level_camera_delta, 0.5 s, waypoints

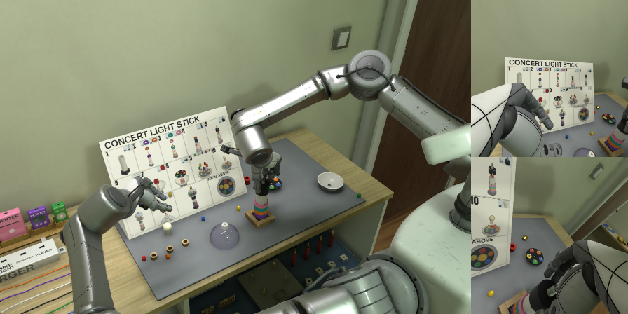R 101 832 1008, 0 100 0, 48 0 88, 50, tips 13 18 134, 25 84 135, 7 84 136, -11 43 71. L -157 740 815, 62 71 33, 46 0 -89, 13, tips 15 -30 134, 16 -71 135, 7 -47 80, -11 -43 71. Base. Camera 986, 2 59 81, 100 -3 0

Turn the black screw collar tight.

R501499499500368500501t500500500i501500500m500500500r500500500 L500500500500500500499t500500500i500501500m500500500r500499499 B500500500
